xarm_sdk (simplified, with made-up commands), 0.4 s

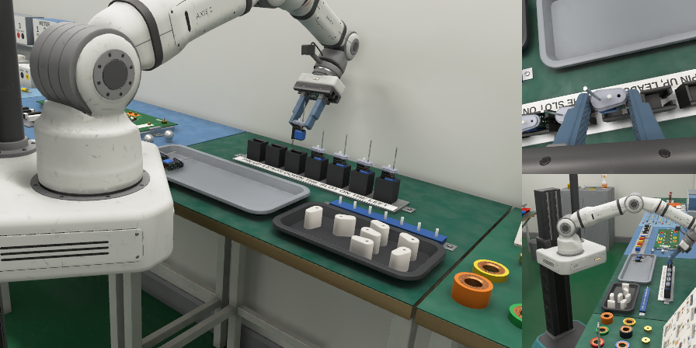R 517 370 929, -51 -35 -78, -49 87 -7, 37. Base. Camera 97 -739 1212, 27 90 -33, 96 -26 7
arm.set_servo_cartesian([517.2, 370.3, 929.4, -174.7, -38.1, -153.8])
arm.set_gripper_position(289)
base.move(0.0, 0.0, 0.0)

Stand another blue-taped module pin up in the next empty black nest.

arm.set_servo_cartesian([517.0, 370.6, 921.2, -173.9, -36.8, -153.9])
arm.set_gripper_position(241)
